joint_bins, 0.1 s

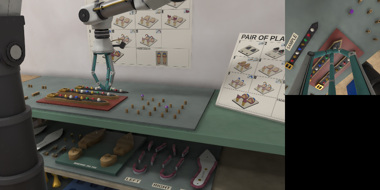R joints 68 28 -100 109 64 -78 -104, 475 -23 61, 0 0 -100, -99 -16 0, 0, tips 0 -7 202, 5 0 201, -4 -1 201. Torso joints 510. Base. Camera -457 -574 361, 88 37 -30, 38 -93 -3

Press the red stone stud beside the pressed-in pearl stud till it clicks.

127 128 128 127 127 129 128 0 128 128 128 128 128 128 128 128 128 128 128 128 128
